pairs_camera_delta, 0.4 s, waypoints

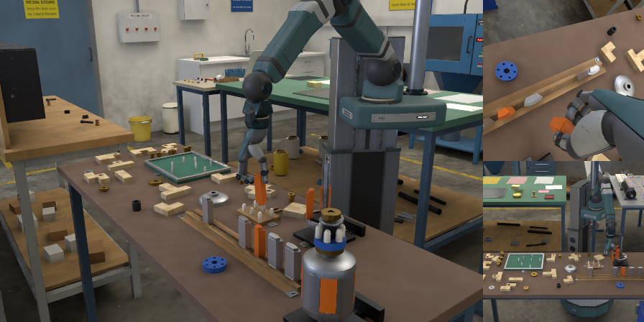R 63 47 1176, 51 85 -9, -65 46 61, 12, tips 17 51 120, 24 77 99, 4 78 104. Base. Camera 569, -2 -96 -29

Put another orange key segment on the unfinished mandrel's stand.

position x=+34 y=-6 z=-11 rotation rx=-0.6 ry=-31.0 rz=-9.5 grip=-12 thumb thumb_x=+1 thumb_y=+11 thumb_z=-6 index index_x=+0 index_y=-2 index_z=+0 middle middle_x=+0 middle_y=-2 middle_z=+0 | base forward=+0 left=+0 turn_left=+0.0
